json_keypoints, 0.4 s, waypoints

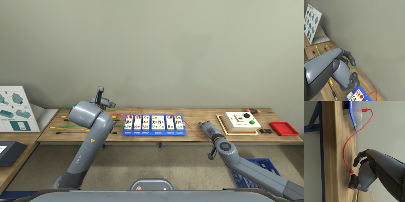R 445 -369 13, 52 -52 -68, 81 56 19, 13, tips 17 26 108, 26 67 109, 6 44 75, -13 40 67. L 486 221 215, 58 -42 -70, -45 -88 16, 9, tips 17 -28 107, 26 -64 109, 6 -44 75, -13 -40 67. Base. Head 0 48. Camera 129 0 626, 67 0 -74, 0 -100 0
{"right": {"points": [382.0, -307.1, 94.1, 431.2, -378.3, 9.4, 457.8, -359.7, 15.7], "thumb": [17.3, 25.7, 108.1], "index": [25.8, 66.6, 108.7], "middle": [5.6, 44.0, 75.0], "ring": [-13.1, 40.5, 66.7]}, "left": {"points": [416.7, 271.1, 298.3, 479.9, 207.8, 216.9, 493.0, 233.7, 212.3], "thumb": [17.4, -28.1, 107.4], "index": [25.5, -64.4, 108.9], "middle": [5.6, -43.7, 74.6], "ring": [-13.1, -40.0, 66.8]}, "base": [0.0, 0.0, 0.000], "head": [-0.001, 0.836]}

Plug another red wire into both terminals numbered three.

{"right": {"points": [382.1, -308.4, 93.1, 431.2, -379.5, 8.2, 458.0, -360.8, 14.5], "index": [25.7, 66.7, 108.6], "middle": [5.6, 44.2, 75.2], "ring": [-13.1, 40.7, 66.7]}, "left": {"points": [416.8, 271.1, 298.0, 480.0, 207.8, 216.7, 493.1, 233.7, 212.0], "thumb": [17.5, -28.0, 107.4], "index": [25.8, -64.4, 108.9], "middle": [5.6, -43.7, 74.7], "ring": [-13.1, -40.0, 66.9]}}
